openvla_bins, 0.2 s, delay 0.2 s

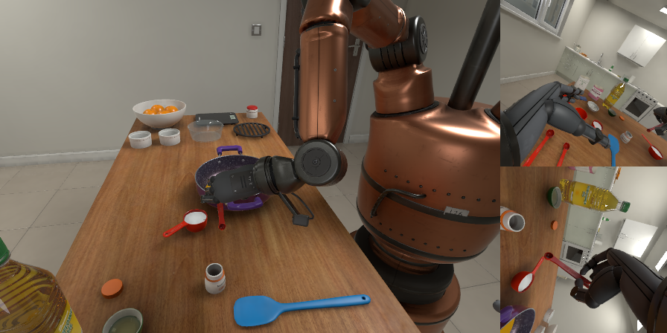R -64 56 525, -43 18 89, -88 13 -45, 4, tips 14 26 90, 16 48 92, 5 37 56, -8 35 50. L 264 183 278, -79 -14 60, 60 -38 70, 81, tips 13 10 103, 18 -89 104, 3 -89 105, -11 -90 102. Camera 501, 2 -87 -49

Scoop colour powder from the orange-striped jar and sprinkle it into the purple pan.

124 140 126 137 110 123 1 128 128 128 128 128 128 128 128 128 128 128 128 128 128 128 128 128 128 255 128 128 128 128 128 128 128 128 128 128 128 128
